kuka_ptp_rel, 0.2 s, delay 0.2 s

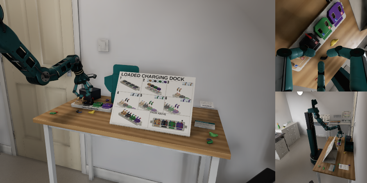R joints 2 32 77 -6 -83 152, 570 -86 80, -19 -38 -90, -91 -26 31, 33, tips 0 -25 136, 21 12 137, -22 12 136. Torso joints 691. Base. Camera -416 -767 446, 91 31 -27, 33 -94 3

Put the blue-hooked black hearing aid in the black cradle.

PTP_REL {A1 4.63, A2 -2.41, A3 2.10, A4 12.08, A5 -5.15, A6 -10.44}
GRIP(33.9)
